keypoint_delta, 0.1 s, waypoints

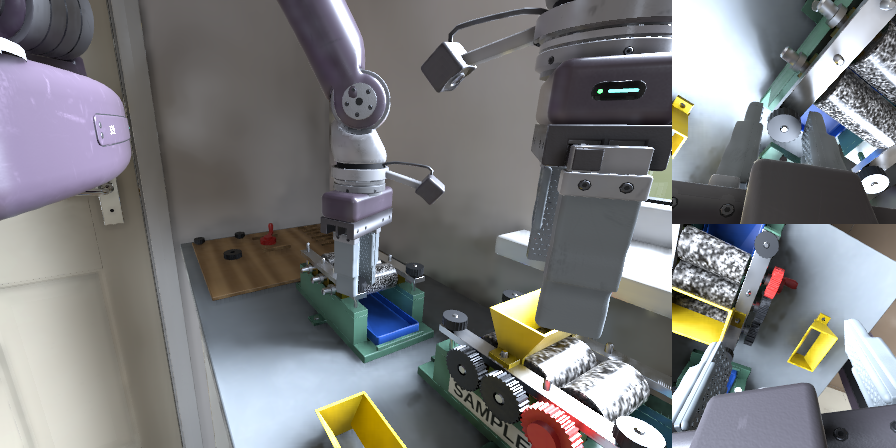R 146 93 203, 0 100 0, -44 0 -90, 94. L 27 200 411, -1 100 0, 59 1 81, 34. Base. Camera 304, 0 28 96, 100 0 0

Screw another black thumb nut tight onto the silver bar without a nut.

R500500500499500501500499500 L500500500495500503505501497 B500500500
